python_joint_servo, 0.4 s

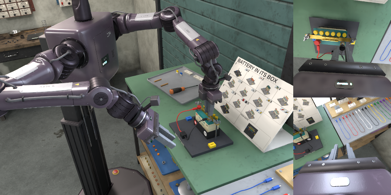R joints 43 98 -48 130 -40 -12 -75, 494 -317 266, 68 19 -71, 27 -96 0, 26. L joints 98 1 -114 58 -74 20 6, 578 17 164, 0 1 -100, 62 -78 -1, 18. Torso joints 837. Base. Camera 660 -906 814, -32 79 -52, 94 32 -8
right.servo_j([0.746, 1.713, -0.829, 2.273, -0.693, -0.209, -1.316])
right.gripper.move(0.026)
left.servo_j([1.719, 0.021, -1.994, 1.012, -1.289, 0.345, 0.108])
left.gripper.move(0.018)
torso.move(0.837)
base.move(0.000, 0.000, 0.000)

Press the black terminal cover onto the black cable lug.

right.servo_j([0.746, 1.714, -0.831, 2.272, -0.691, -0.207, -1.318])
left.servo_j([1.715, 0.010, -1.996, 0.998, -1.285, 0.346, 0.106])
left.gripper.move(0.000)
